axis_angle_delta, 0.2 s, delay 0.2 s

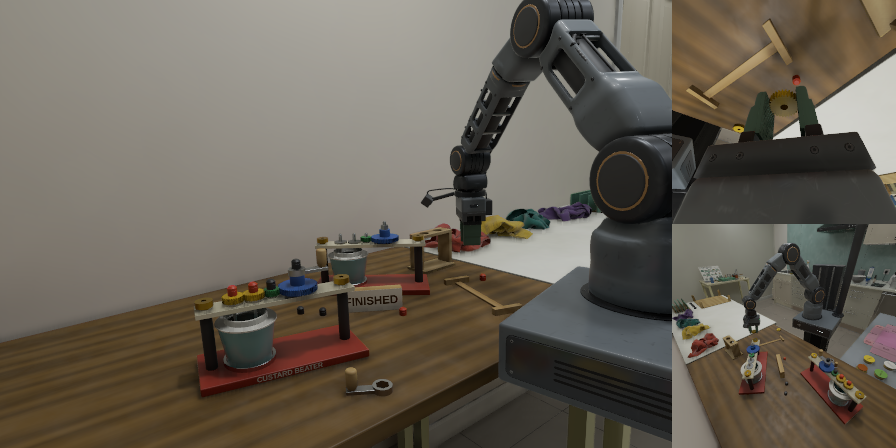R 453 -235 113, 0 -1 -100, 63 -78 0, 30. Base. Camera -54 691 365, 71 -68 -19, -70 -71 -6

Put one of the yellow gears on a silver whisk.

position: 6.5 6.1 5.3; rotation: 0.00 0.00 -1.00 0.5; gripper: 2.4
base: 0.0 0.0 0.0
